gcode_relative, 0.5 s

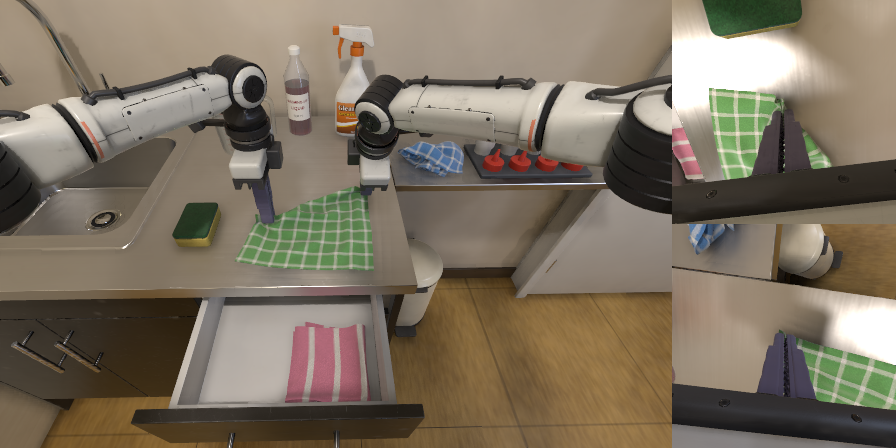R 676 -65 941, 41 -1 -91, -91 0 -41, 3. L 594 137 939, 0 0 -100, 100 0 0, 3. Base. Head 0 46. Camera 151 0 1370, 70 0 -72, 0 -100 0

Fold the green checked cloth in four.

T1 G91 G1 X2.3 Y-0.2 Z-1.1 A0.0 B0.0 C0.0 S17.6
T2 G91 G1 X1.0 Y0.0 Z0.1 A0.0 B0.0 C0.0 S3.3
